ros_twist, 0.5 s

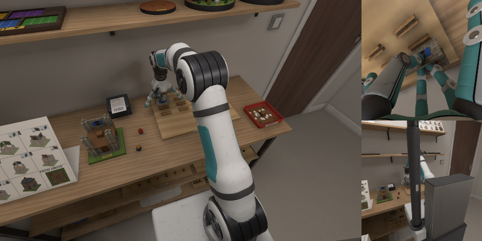R 712 49 94, 10 0 -99, 99 3 10, 3, tips 0 -7 146, 98 -32 141, 6 8 147, -6 8 147, -99 -32 140. Base. Head -18 49. Camera 17 163 717, 62 -20 -76, -30 -95 0

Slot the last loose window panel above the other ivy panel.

twist: {linear: {x: -0.036, y: 0.064, z: 0.051}, angular: {x: 0.00, y: 0.00, z: 0.28}}
gripper: {position: 0.000}
thumb: {thumb_x: 0.000, thumb_y: 0.000, thumb_z: 0.000}
index: {index_x: -0.011, index_y: 0.004, index_z: 0.006}
middle: {middle_x: 0.000, middle_y: 0.000, middle_z: 0.000}
ring: {ring_x: 0.000, ring_y: 0.000, ring_z: 0.000}
little: {little_x: 0.011, little_y: 0.003, little_z: 0.005}
cmd_vel: {linear: {x: 0.000, y: 0.000}, angular: {z: 0.000}}
head: {pan: 0.00, tilt: 0.00}
